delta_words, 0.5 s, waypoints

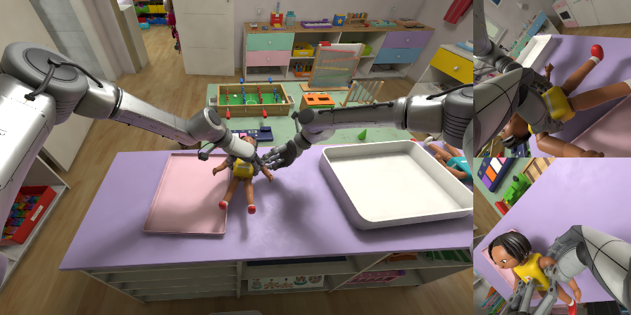R 93 549 504, -93 22 -29, 16 96 23, 18, tips 16 33 134, 26 68 135, 6 67 135, -11 47 60. L 25 550 469, 4 99 16, -99 2 16, 66, tips 12 -9 134, 26 -91 135, 7 -91 135, -11 -47 60. Base. Head -3 46. Camera 1390, 0 72 69, 100 0 0

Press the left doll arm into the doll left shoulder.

R left 12 away 3 ccw 4 tipright 1 close 14t495532487i498483494m499483491r500499500 L right 8 up 1 near 1 tipaway 0 close 14t501461492i499519498m500515497r500500500 B500500500 E499499
